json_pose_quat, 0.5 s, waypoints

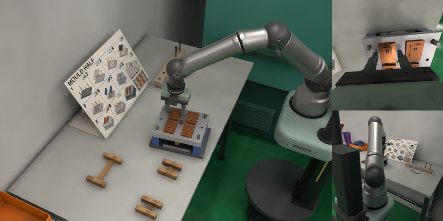R 533 366 980, 0 0 -100, -99 -16 0, 52. Base. Camera 140 1263 1991, 30 -63 -72, -90 -43 0
{"arm": {"position": [0.533, 0.366, 0.980], "rotation": [0.001, -0.761, 0.649, 0.001], "gripper": 0.052}, "base": [0.000, 0.000, 0.000]}

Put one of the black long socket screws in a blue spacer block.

{"arm": {"position": [0.571, 0.278, 1.010], "rotation": [0.002, -0.844, 0.536, 0.000], "gripper": 0.045}}
